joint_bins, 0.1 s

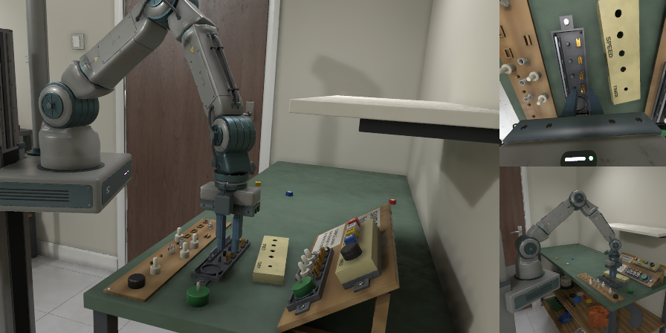R joints 21 45 -21 102 25 37 -125, 477 -310 845, 0 0 -100, 93 -38 0, 20. Torso joints 536. Base. Camera 451 -1056 1164, 8 98 -20, 100 -7 6

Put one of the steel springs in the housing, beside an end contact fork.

125 122 125 136 130 127 137 46 128 128 128 128
